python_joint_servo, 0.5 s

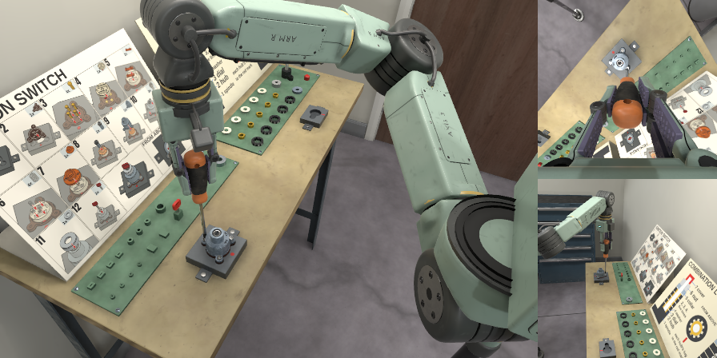R joints 63 108 -66 109 -64 105 -83, 639 -27 1020, 0 0 -100, 69 73 0, 30. Torso joints 611. Base. Camera 359 332 1457, 28 -65 -71, -90 -43 4
arm.servo_j([1.091, 1.891, -1.154, 1.897, -1.118, 1.837, -1.449])
arm.gripper.move(0.030)
torso.move(0.611)
base.move(0.000, 0.000, 0.000)

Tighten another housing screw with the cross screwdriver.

arm.servo_j([1.094, 1.880, -1.164, 1.913, -1.131, 1.825, -1.986])
arm.gripper.move(0.021)
